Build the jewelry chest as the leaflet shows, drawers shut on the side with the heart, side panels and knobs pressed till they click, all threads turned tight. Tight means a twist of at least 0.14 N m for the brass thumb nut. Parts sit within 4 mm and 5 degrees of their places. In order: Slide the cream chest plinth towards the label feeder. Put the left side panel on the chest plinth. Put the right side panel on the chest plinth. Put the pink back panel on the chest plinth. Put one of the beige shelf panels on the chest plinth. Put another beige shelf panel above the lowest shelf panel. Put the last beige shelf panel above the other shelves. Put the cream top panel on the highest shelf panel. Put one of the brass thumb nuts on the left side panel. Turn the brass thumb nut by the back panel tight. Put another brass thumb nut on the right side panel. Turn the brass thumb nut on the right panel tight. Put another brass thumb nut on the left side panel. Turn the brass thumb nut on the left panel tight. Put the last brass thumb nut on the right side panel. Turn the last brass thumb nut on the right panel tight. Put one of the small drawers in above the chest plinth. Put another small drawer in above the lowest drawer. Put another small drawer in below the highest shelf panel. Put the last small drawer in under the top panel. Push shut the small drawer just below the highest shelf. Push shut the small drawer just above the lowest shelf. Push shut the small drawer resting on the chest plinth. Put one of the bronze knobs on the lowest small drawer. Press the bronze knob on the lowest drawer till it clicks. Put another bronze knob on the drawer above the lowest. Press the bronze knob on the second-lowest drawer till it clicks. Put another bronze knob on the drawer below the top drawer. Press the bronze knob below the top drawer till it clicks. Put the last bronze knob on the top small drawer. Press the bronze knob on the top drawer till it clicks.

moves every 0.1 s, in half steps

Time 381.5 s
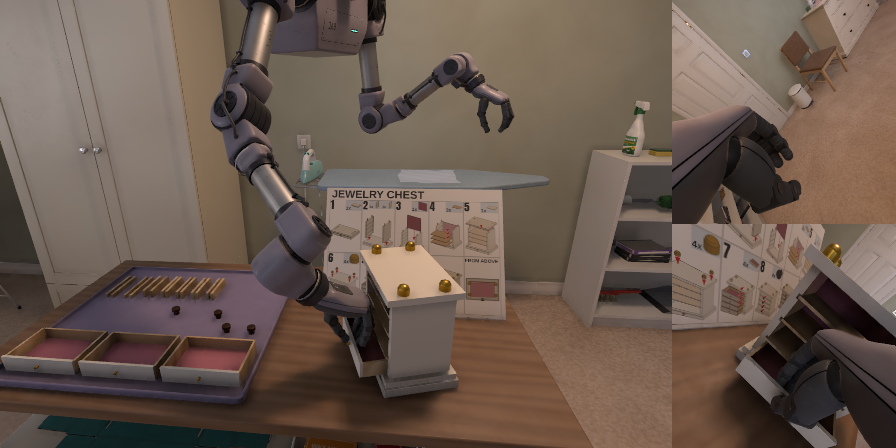C519 R507609401511599505592488538005t515537624i522559625m505556625r489553622l471553610e456510442 L625531552512599500418510556025t515473624i522433625m505434625r487433622l468432610e536525594

Ri500504500r499508500l498510500
Rt500497500i500501500r499506500
R497490499i500499500
R493474499l500501500
R486462503498494501500i500499500
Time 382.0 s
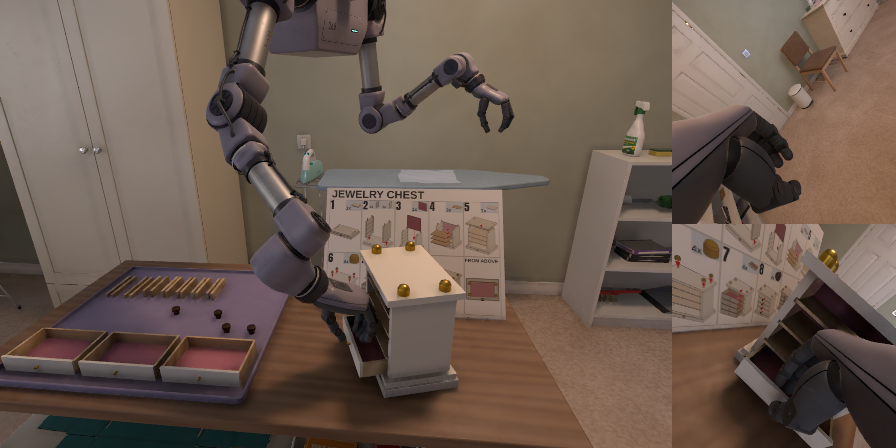C519 R507606401511599505592488538017t515531624i522563625m505563625r488562622l468564610e453509442 L625531552512599500418510556025t515473624i522433625m505434625r487433622l468432610e536525595

R481462515496482502500
R482474526496470502500
R481488533496464502500
R481498533497462504500
R482504530497462504500
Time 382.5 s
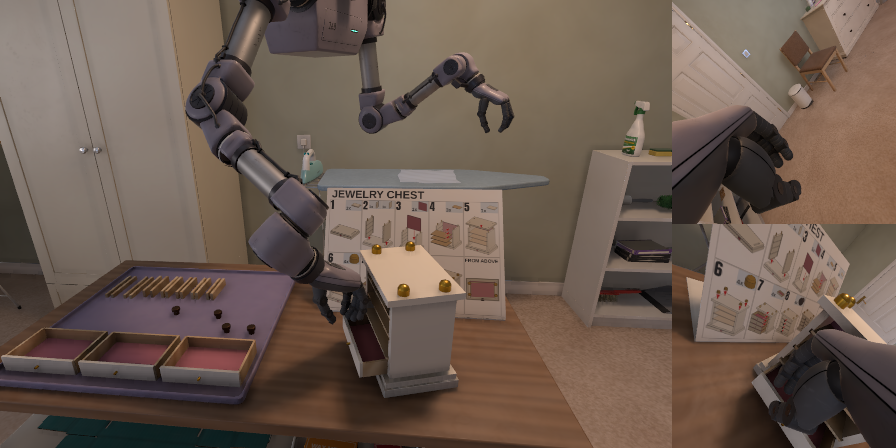C519 R502601408508600503580492560017t515531624i522563625m505563625r488563622l468564610e445507443 L625531552512599500418510556025t515473624i522433625m505434625r487433622l468432610e536525595

R487504527497460504500
R489506526497462504500
R490506524497462504500
R489506522497462504500
R491506521497462504500
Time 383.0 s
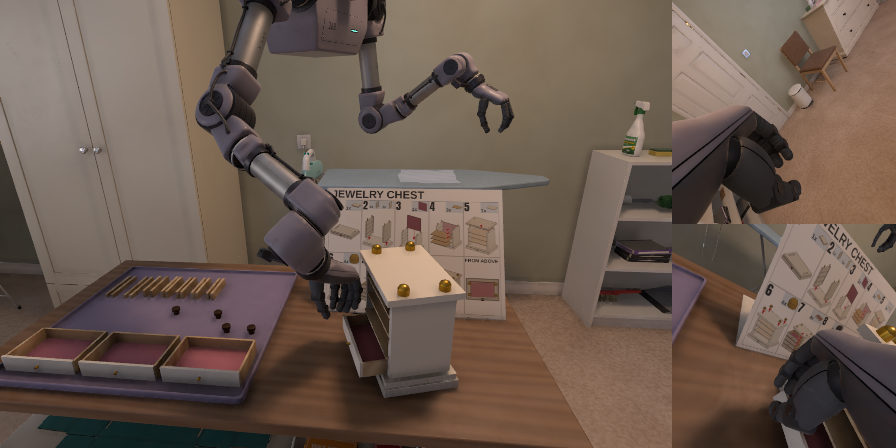C519 R498602414504600502553496585017t515531624i522563625m505563625r488563622l468564610e449510446 L625531552512599500418510556025t515473624i522433625m505434625r487433622l468432610e536525594

R490506519497462504500
R492506518497462504500
R493506517497460504500
R497508511497462504500
R501508502497462504500
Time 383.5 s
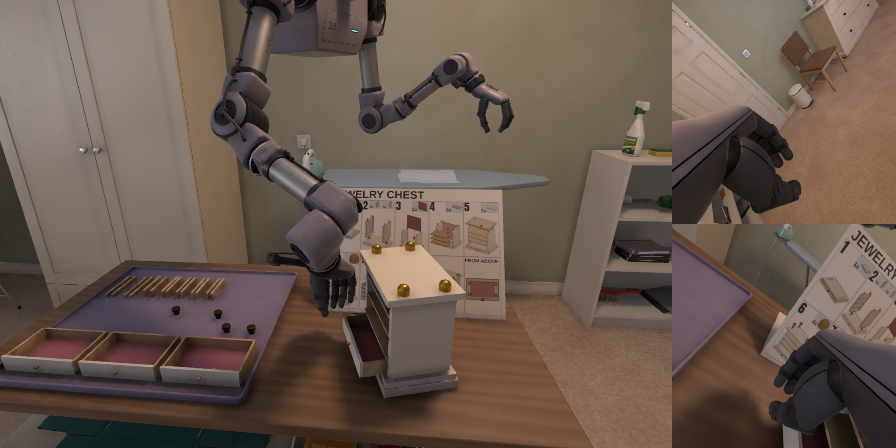C519 R496604419501600501521499598017t515531624i522563625m505563625r488563622l468564610e455514449 L625531552512599500418510556025t515473624i522433625m505434625r487433622l468432610e536525594

R503506496498470501500
R503502496498484501500
hold
hold
hold
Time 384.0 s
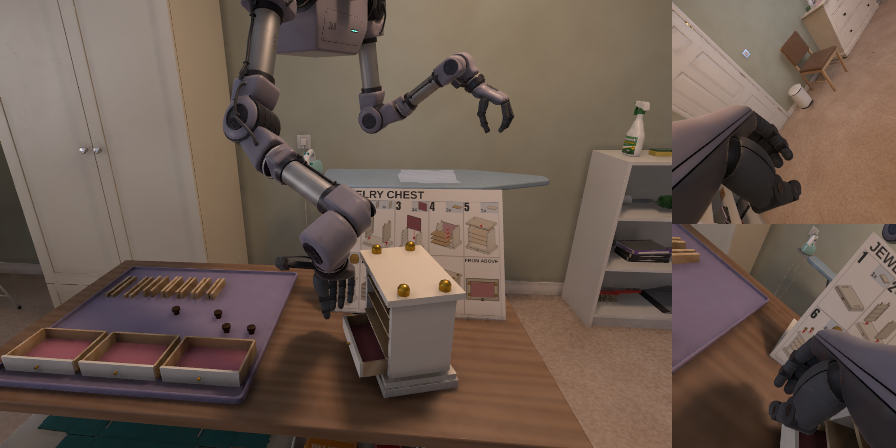C519 R496605418500600500507500600017t515531624i522563625m505563625r488563622l468564610e459515450 L625531552512599500418510556025t515473624i522433625m505434625r487433622l468432610e536525594

B498498501
B494492503
B487484505
B480475508
B473468511
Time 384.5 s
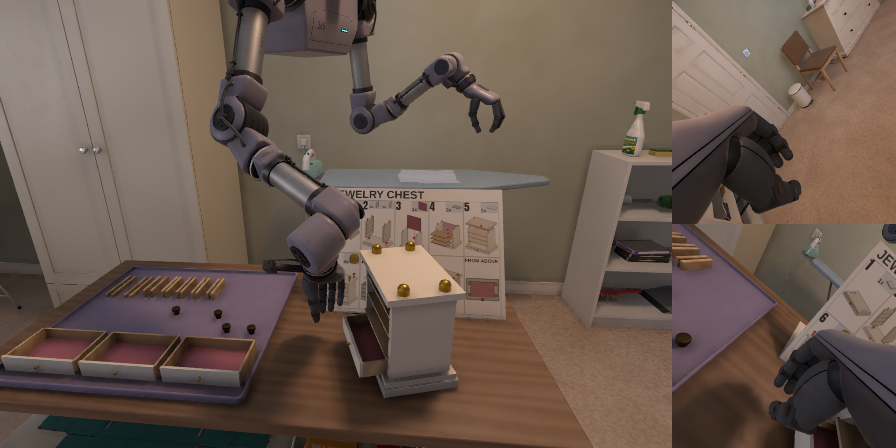C519 R490605415500600499505501600017t515531624i522563625m505563625r488563622l468564610e454515446 L616531551512599501417510554025t515473624i522433625m505434625r487433622l468432610e528525592

B468461514
B464455516
B461451517
B458448518
B458447518
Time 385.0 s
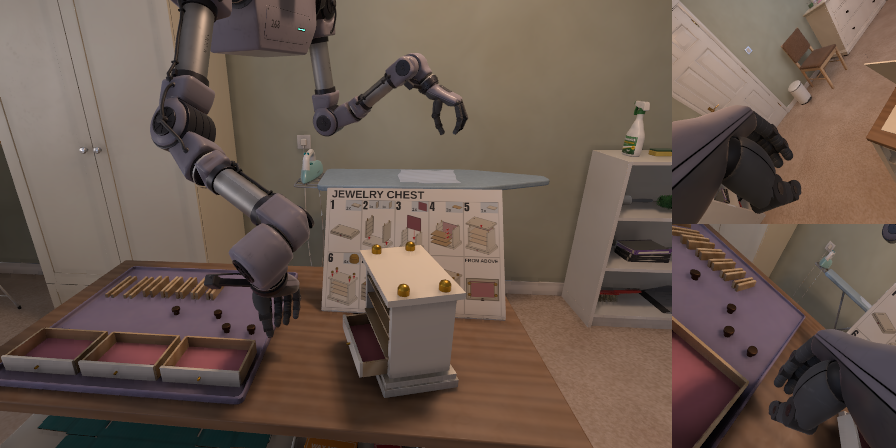C519 R467605403500600500499500600017t515531624i522563625m505563625r488563622l468564610e431515433 L585531546512599501413510549025t515473624i522433625m505434625r487433622l468432610e497525583

B457446519
B458448519
R501500502 B460450518
B464455516
B469462513
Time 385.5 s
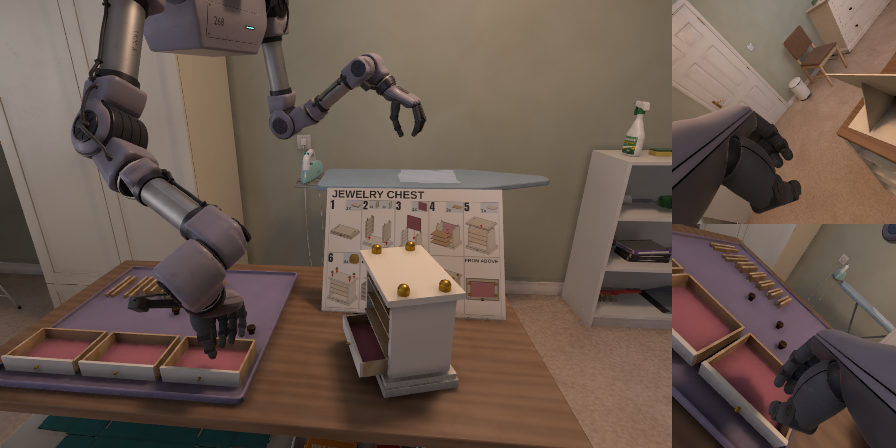C519 R445605388500600499492501600017t515531624i522563625m505563625r488563622l468564610e406515416 L554531539512599502410510543025t515473624i522433625m505434625r487433622l468432610e462525570

B474468511
B480475509
B487483506
B493492503
hold
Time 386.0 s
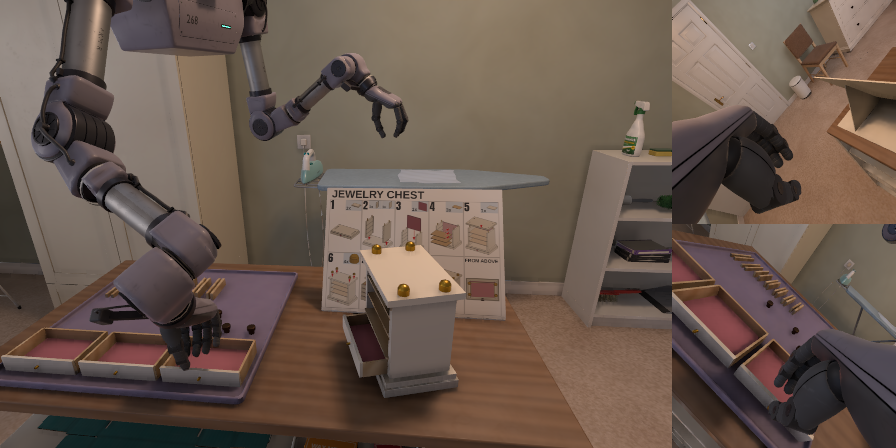C519 R437605383500600499490501599017t515531624i522563625m505563625r488563622l468564610e396515408 L542531536512599502409510541025t515473624i522433625m505434625r487433622l468432610e447525563

hold
hold
hold
hold
hold
R501506511
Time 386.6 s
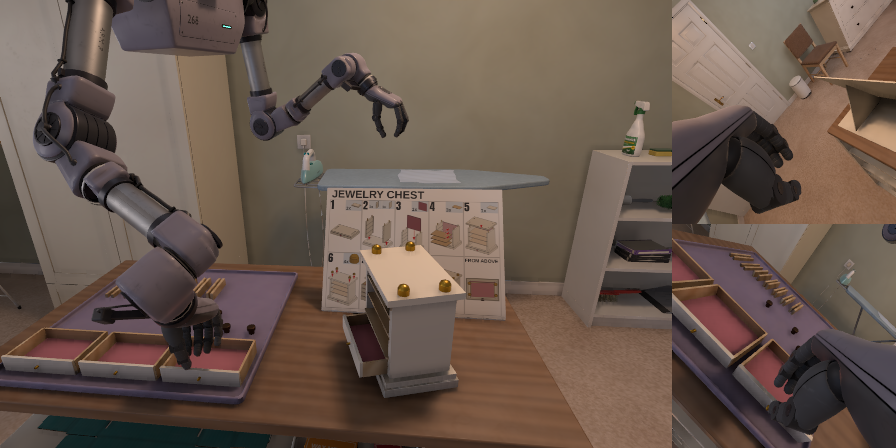C519 R437605383500600499490501600017t515531624i522563625m505563625r488563622l468564610e396515408 L542531536512599502409510541025t515473624i522433625m505434625r487433622l468432610e447525564

R501510518
R500508516502502499500
hold
R502498499500500500500
hold
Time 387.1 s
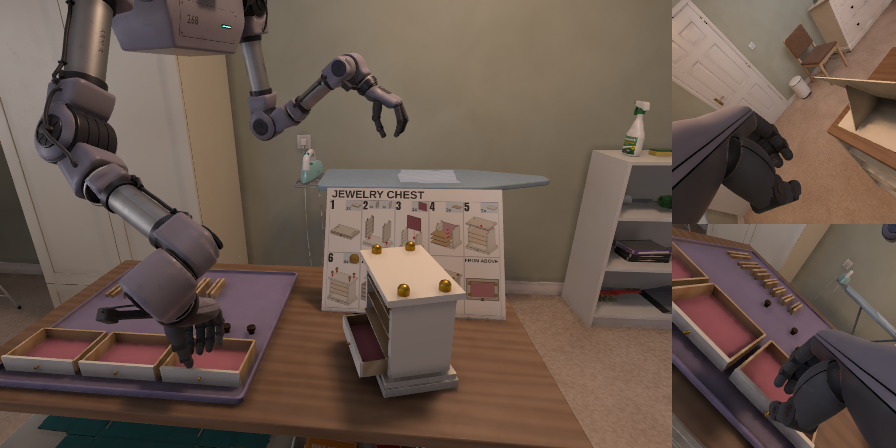C519 R437606386500600500491500600017t515531624i522563625m505563625r488563622l468564610e395516409 L542531536512599502409510541025t515473624i522433625m505434625r487433622l468432610e447525564

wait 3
R501502502
hold
R501500502
hold
hold
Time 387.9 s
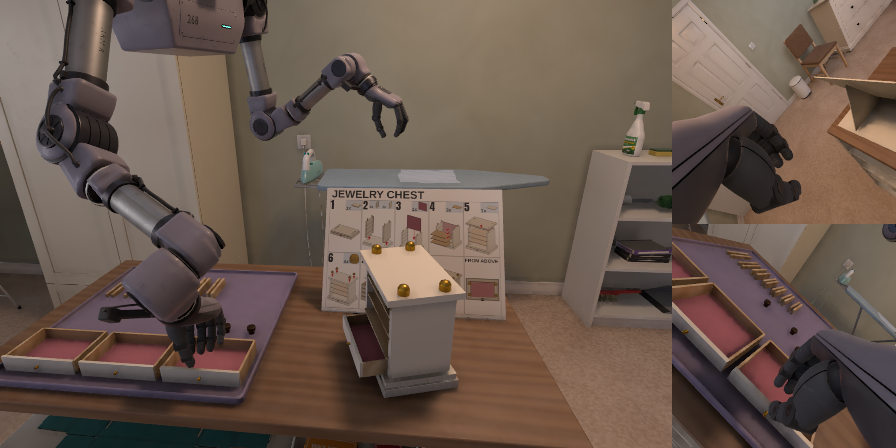C519 R438606386500600500491500600017t515531624i522563625m505563625r488563622l468564610e395516410 L542531536512599502409510541025t515473624i522433625m505434625r487433622l468432610e447525564

R499514498
R499530498
R500534500
R500530500
R500524500
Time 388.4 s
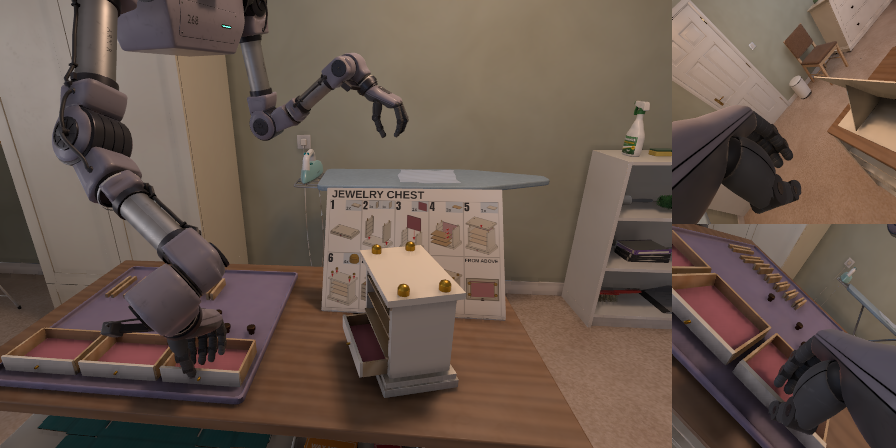C519 R437612386500600500491500600017t515531624i522563625m505563625r488563622l468564610e402517410 L542531536512599502409510541025t515473624i522433625m505434625r487433622l468432610e447525563

R500518500
hold
hold
R500500500
hold
Ri500498500m500499500r500498500l501497500
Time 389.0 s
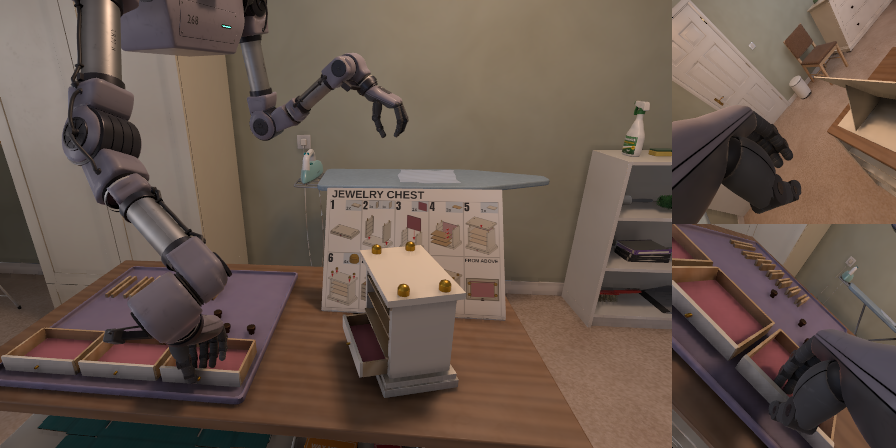C519 R438615386500600500491500600017t515531624i522563625m505563625r488563622l468564610e405517411 L542531536512599502409510541025t515473624i522433625m505434625r487433622l468432610e447525564

Rt500503500i500495500m500495500r500495500l501494500
Ri500495500l501494500
Rt500503501i499494500m500495500r500495500l501494500
Rt500503501i499494500m500495500r500495500l501494500
Rt500504500i499494500m500495500r500495500
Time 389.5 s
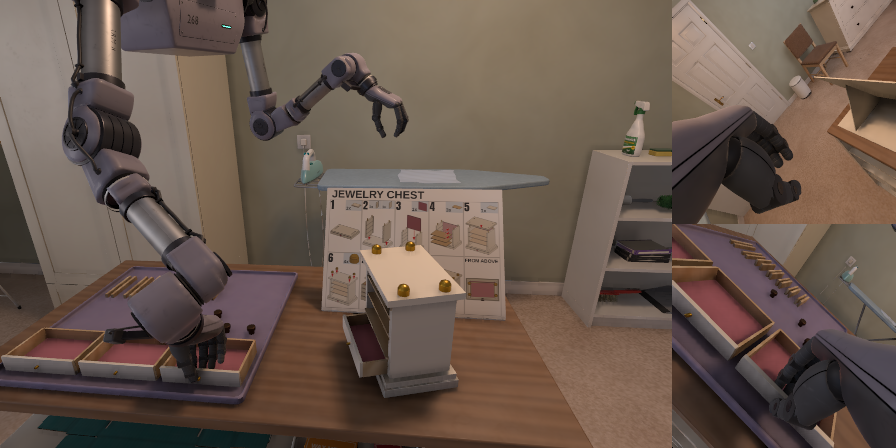C519 R438615386500600500491500600007t515534625i521556626m505556625r488556622l470555610e405517411 L542531536512599502409510541025t515473624i522433625m505434625r487433622l468432610e447525564

Rt500506500i500499499m500495500r500495500
Rt500503499i500496499m500500499r500496500l500498500
Rt501514495i499490496m500498498r500495500l501497500
Rt502525489i499483493m500495497
R500498500t504532484i498479490m500493496
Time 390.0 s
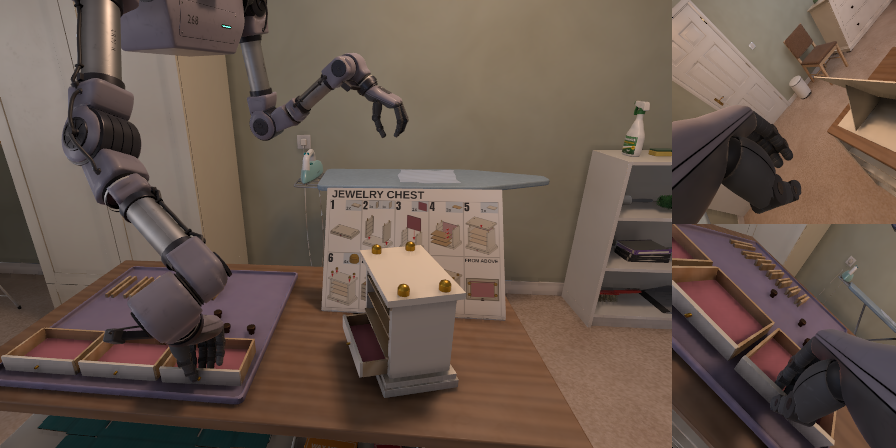C519 R438615386500600500491500600002t515537624i521555626m505553624r489550622l471551610e405517411 L542531536512599502409510541025t515473624i522433625m505434625r487433622l468432610e447525564

R499480498i498480491r501494497
R501460497500502500500m500493497r501493496l500499500
R508446498500514500500t503530486r501492496
R518444499503528501500i498479491r501493497
R532446501504536500500
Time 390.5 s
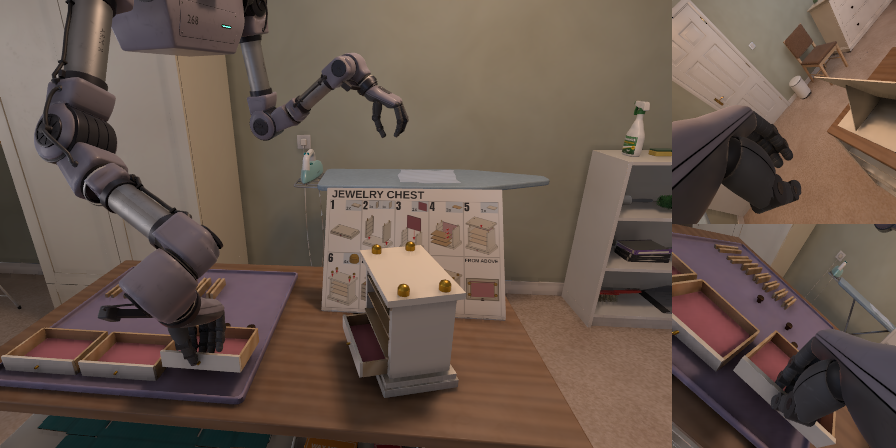C519 R439605386500600500501500600000t515538624i521554626m505553624r489550622l472549610e394516409 L542531536512599502409510541025t515473624i522433625m505434625r487433622l468432610e447525564

R544456501504538498500
R554462503504538498500
R556468504504538498500
R557470505504538498500
R555472509504536498500
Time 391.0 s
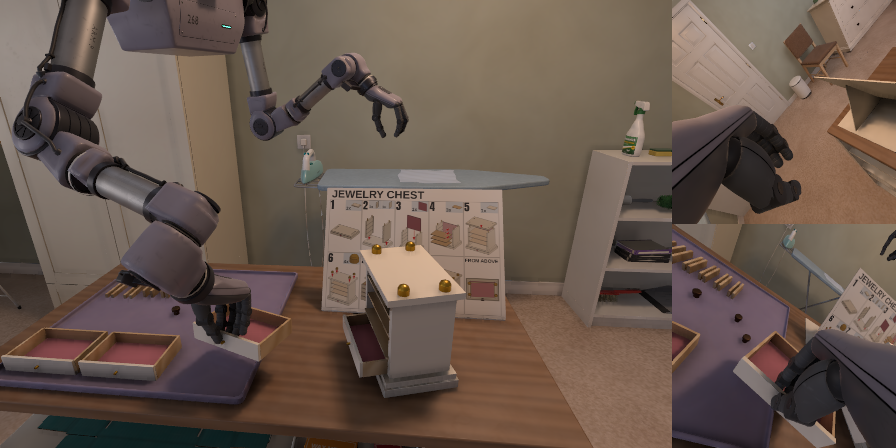C519 R452595386501600502531498595000t515538624i521554626m505552624r489549622l472549610e390513406 L542531536512599502409510541025t515473624i522433625m505434625r487433622l468432610e447525564

R556470511501536497500
R557470513501538497500
R557472517503538496500
R557476522503538496500
R557490526503538496500
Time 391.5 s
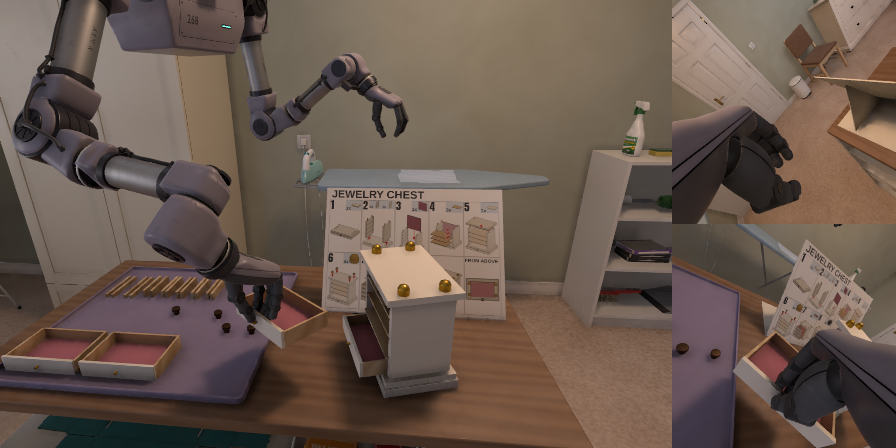C519 R468587390504600503564495577000t515538624i521554626m505552624r489549622l472549610e388515408 L542531536512599502409510541025t515473624i522433625m505434625r487433622l468432610e447525564

R555508527501538497500
R555526527501536497500
R555536523503536496500
R556540520503538496500
R554538516501536497500
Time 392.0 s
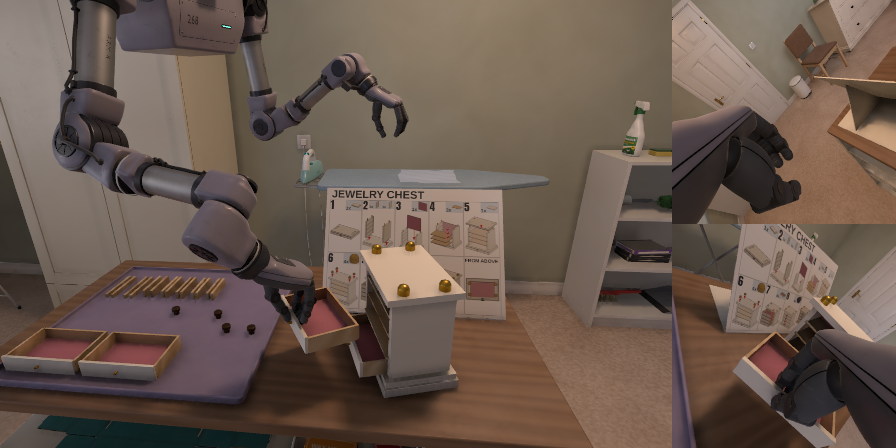C519 R483594397507600504586492550000t515538624i521554626m505552624r489549622l472549610e396521420 L542531536512599502409510541025t515473624i522433625m505434625r487433622l468432610e447525563

R551528516501528497500
R546514509499518498500
R528506505
R510502502
R500500500500502500500
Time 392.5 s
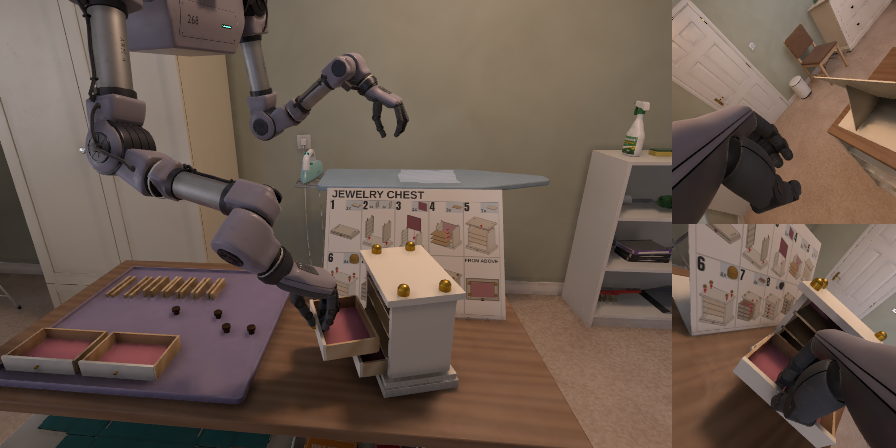C519 R492598399508600503592491537000t515538624i521554626m505552624r489549622l472549610e403523426 L542531536512599502409510541025t515473624i522433625m505434625r487433622l468432610e447525563

Rt503530486r501492496
R500500500499500498500
hold
hold
R509500500503504501500
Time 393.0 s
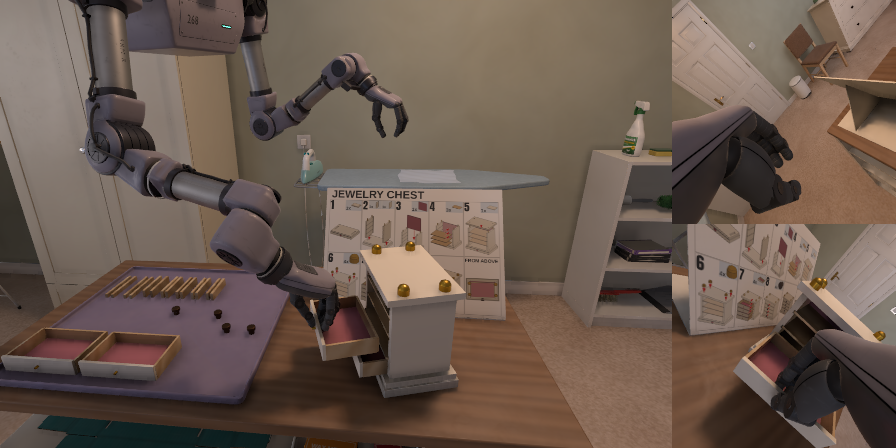C519 R492598399509600503593491537000t515538624i521554626m505552624r489549622l472549610e403523426 L542531536512599502409510541025t515473624i522433625m505434625r487433622l468432610e447525564

R519502501503506501500
R522502502503504501500
R517500502
R513498502
R513500502
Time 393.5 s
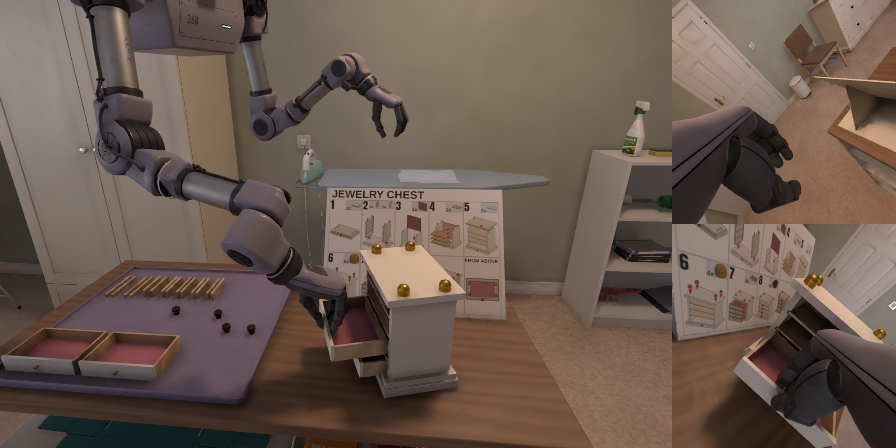C519 R497598399508600505594491534000t515538624i521554626m505552624r489549622l472549610e408523427 L542531536512599502409510541025t515473624i522433625m505434625r487433622l468432610e447525564

R513500502
R513500502
hold
hold
hold
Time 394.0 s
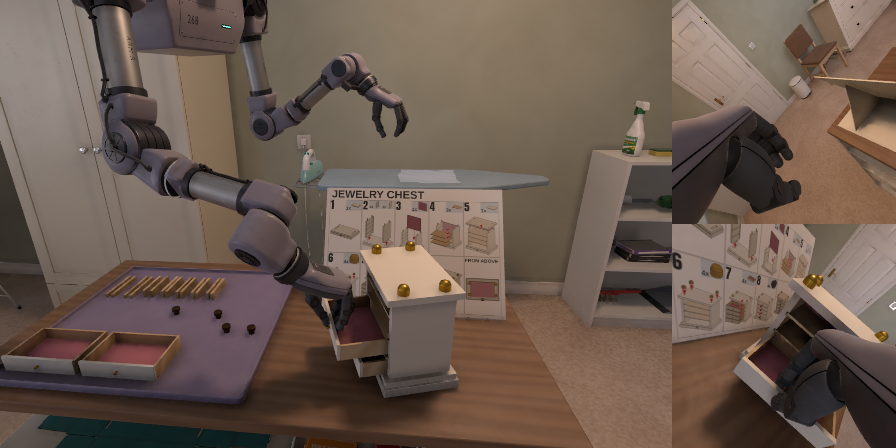C519 R499598400508600505594491534000t515538624i521554626m505552624r489549622l472549610e410523427 L542531536512599502409510541025t515473624i522433625m505434625r487433622l468432610e447525564

hold
R502498499
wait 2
R513502502501502493500
R528502505502502483500
R535502506504500478500
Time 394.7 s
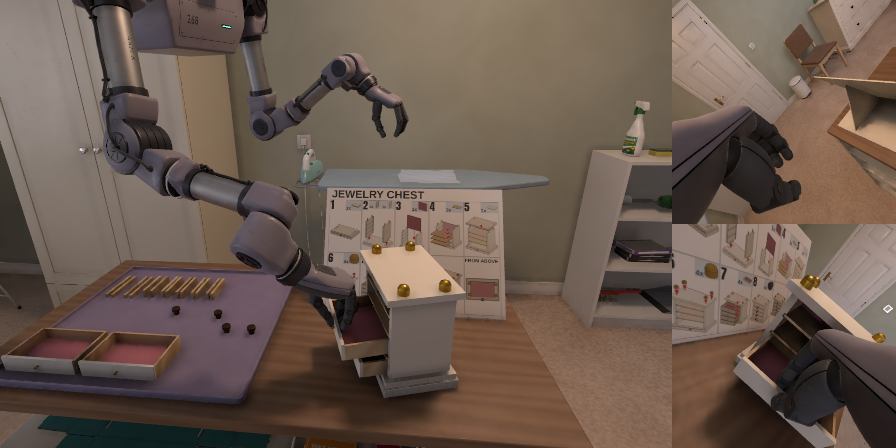C519 R502598400513599505593486533000t515538624i521554626m505552624r489549622l472549610e411523427 L542531536512599502409510541025t515473624i522433625m505434625r487433622l468432610e447525564

R535502506505500475500
R530502505505500475500
R522502504505500475500
R512500501502500483500t502529486r501491495
hold
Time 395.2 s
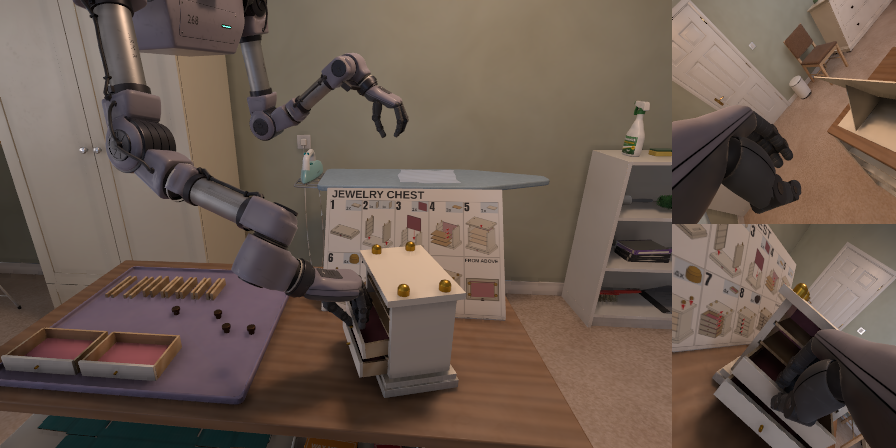C519 R509599402532594509588467533000t515538624i521554626m505553625r489550623l472549610e414521424 L542531536512599502409510541025t515473624i522433625m505434625r487433622l468432610e447525564

R503498501501500497500
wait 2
Rt501523491i499483493m500494497r501493496
Rt500509497i499493498m500498499r500497499
Rt500499500i500501500m500501500r500501500
Rl500501500
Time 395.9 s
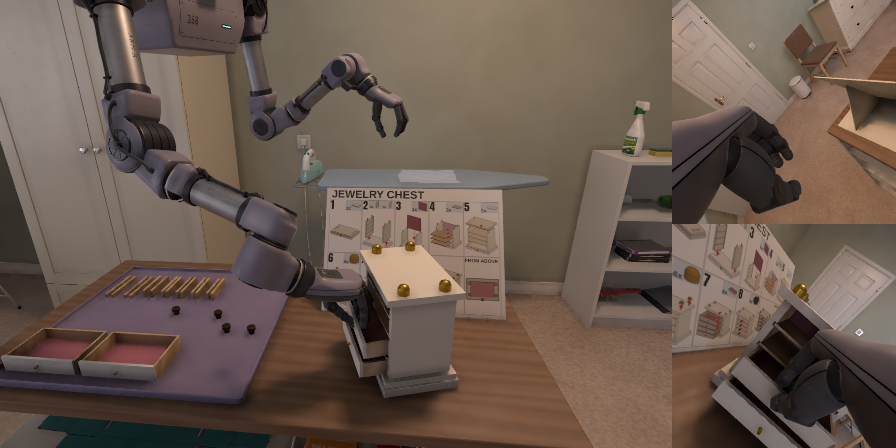C519 R510599402533594509588466532003t516537624i521556627m505554625r489551623l472549610e414521424 L542531536512599502409510541025t515473624i522433625m505434625r487433622l468432610e447525564

Rt500499500m500501500l500502500
Ri500500499r500501500
Rt500498500i500502500m500503500r500502500l499503500
Rt500494499i501508499m500506499r499508499l499506500
Rt499492500i501509499m500507500l498510500
Rt499495500i500505499r499507499l498511500
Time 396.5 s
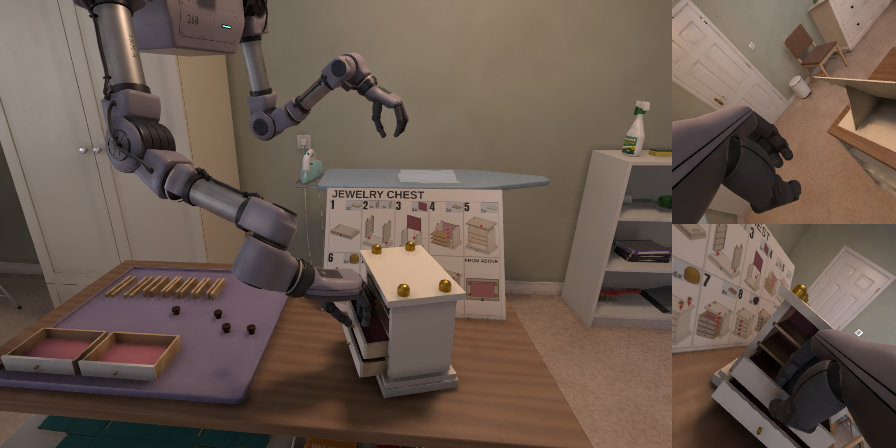C519 R510599402534594509588465532015t515531624i522562626m505560625r488558622l470556610e414521424 L542531536512599502409510541025t515473624i522433625m505434625r487433622l468432610e447525564

R500498500t500499501i500501500r500505500
R496484500t500502500i500498500
R489470497
R466468496499492503500
R443474495497482506500
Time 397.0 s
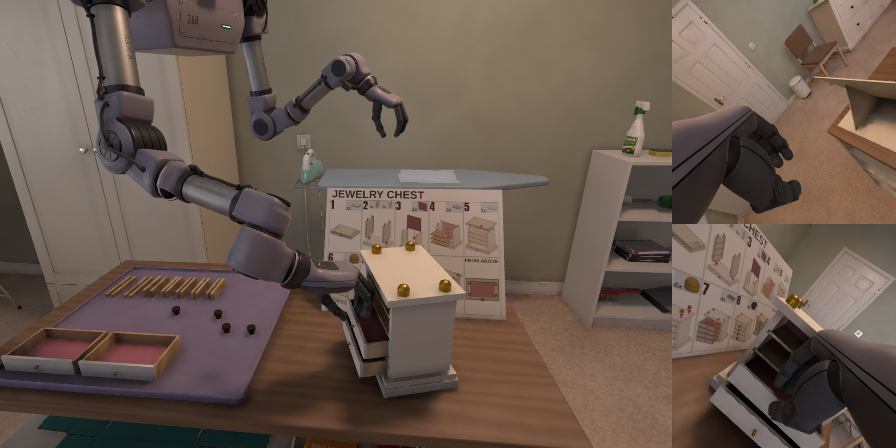C519 R507594401533594509588466534017t515531624i522563625m505562625r488563622l468564610e408522424 L542531536512599502409510541025t515473624i522433625m505434625r487433622l468432610e447525564

R419490493495472507500
R403508493493466508500
R397514494494464510500
R393514496494464510500
R392508497496462509500
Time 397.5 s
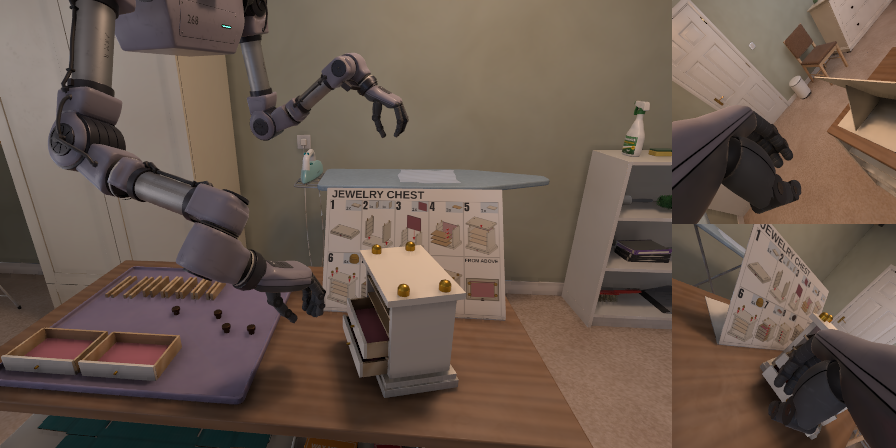C519 R481595400522597511576476560017t515531624i522563625m505562625r488563622l468564610e392519416 L542531536512599502409510541025t515473624i522433625m505434625r487433622l468432610e447525564

R392502497496462509500
R391492495495462507500
R391488495495464507500
R392486492493464508500
R392488490495464507500
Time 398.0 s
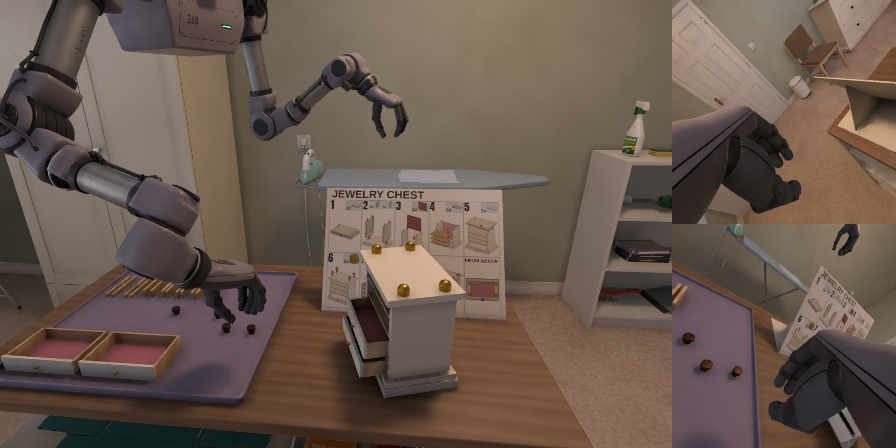C519 R453593399512599511554484583017t515531624i522563625m505562625r488563622l468564610e376511408 L542531536512599502409510541025t515473624i522433625m505434625r487433622l468432610e447525564

R393492487494462506500
R395498486494464506500
R394506484494464506500
R393512483493464504500
R397518482493466504500
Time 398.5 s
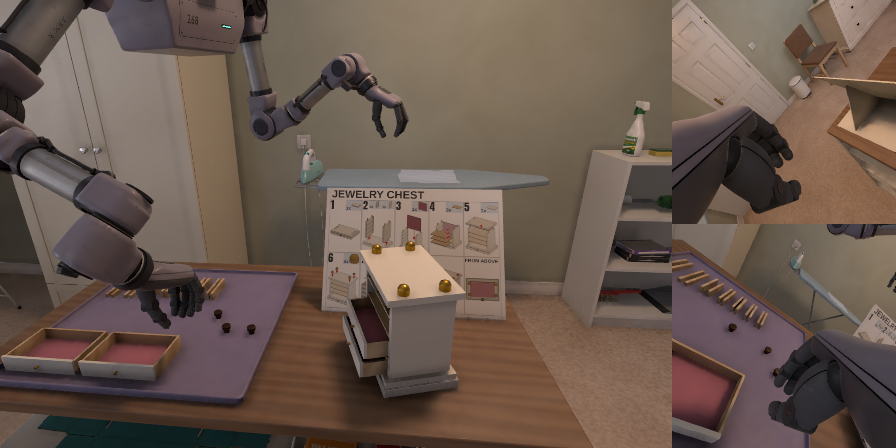C519 R424593395504600507524492597017t515531624i522563625m505562625r488563622l468564610e363501402 L542531536512599502409510541025t515473624i522433625m505434625r487433622l468432610e447525564

R399524481493466504500
R405532480493466504500
R411538482493468504500
R433544489493474504500
R458546493495482503500
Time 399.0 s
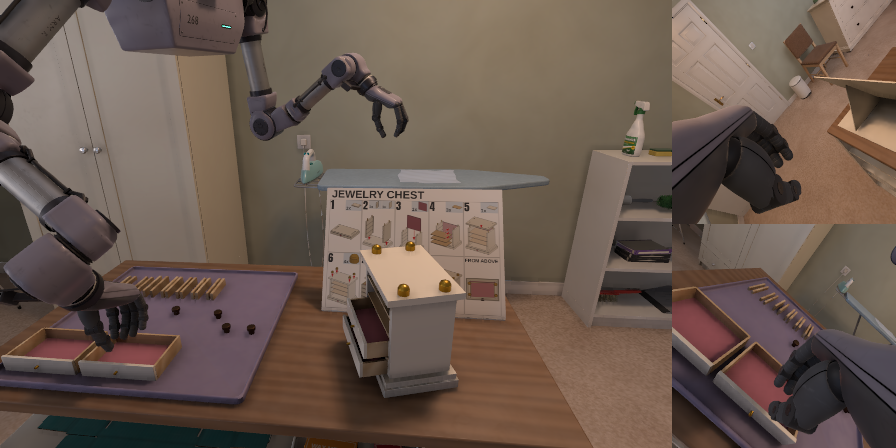C519 R401601391501600502497498600017t515531624i522563625m505562625r488563622l468564610e360500404 L542531536512599502409510541025t515473624i522433625m505434625r487433622l468432610e447525564

R483532498496490502500
hold
R499500498
hold
R500502500
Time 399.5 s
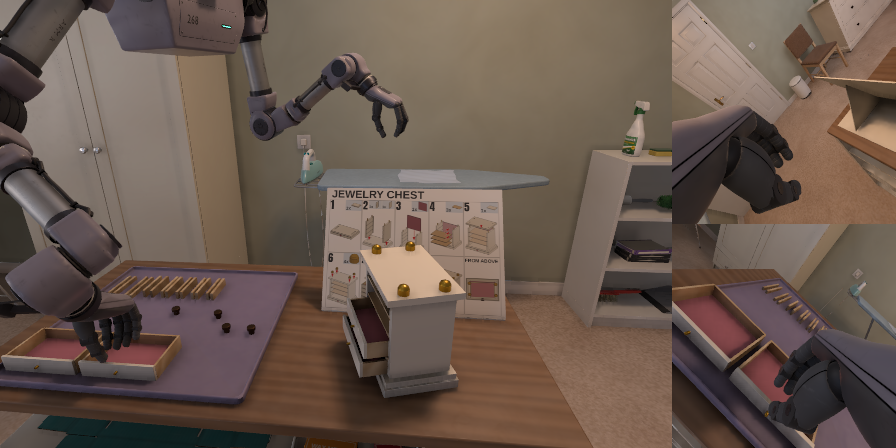C519 R397606390500600500491500600017t515531624i522563625m505562625r488563622l468564610e362503406 L542531536512599502409510541025t515473624i522433625m505434625r487433622l468432610e447525564

R500514500
R500528500500498500500
R501534502
R503532501
R500524500
